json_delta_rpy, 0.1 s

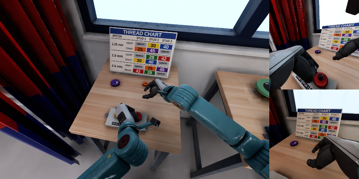R 532 -84 853, 18 62 -76, 96 -28 0, 16, tips 15 25 124, 15 68 126, 7 43 74. L 439 -16 853, 54 -37 -76, -71 -68 -18, 0, tips 21 -44 80, 17 -47 124, 6 -43 75. Base. Head -4 50. Camera 155 -6 1331, 64 -4 -77, -7 -100 0

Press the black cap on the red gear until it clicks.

{"left": {"position": {"x": 3.7, "y": 22.2, "z": 5.1}, "rotation": {"roll": -1.1, "pitch": 0.5, "yaw": 1.4}}}
